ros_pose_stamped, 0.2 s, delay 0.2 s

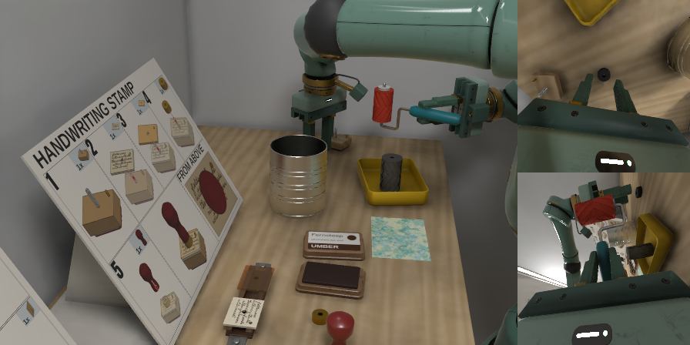R 347 -101 945, 64 77 0, 1 0 -100, 21. L 529 -6 865, 1 0 -100, 26 97 0, 39. Base. Camera -19 1025 1361, 50 -75 -43, -83 -55 -1
right_pose: {position: {x: 0.3468, y: -0.1005, z: 0.9453}, orientation: {x: -0.665, y: 0.236, z: -0.245, w: 0.665}}
right_gripper: {position: 0.0207}
left_pose: {position: {x: 0.5291, y: -0.0059, z: 0.8645}, orientation: {x: 0.131, y: 0.991, z: 0.001, w: 0.003}}
left_gripper: {position: 0.0386}
base: {forward: 0.0000, left: 0.0000, turn_left: 0.000}

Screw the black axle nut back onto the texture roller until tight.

right_pose: {position: {x: 0.3468, y: -0.1005, z: 0.9456}, orientation: {x: -0.665, y: 0.235, z: -0.245, w: 0.665}}
right_gripper: {position: 0.0001}
left_pose: {position: {x: 0.5284, y: -0.0066, z: 0.8378}, orientation: {x: 0.131, y: 0.991, z: 0.001, w: 0.002}}
base: {forward: 0.0000, left: -0.0001, turn_left: 0.000}
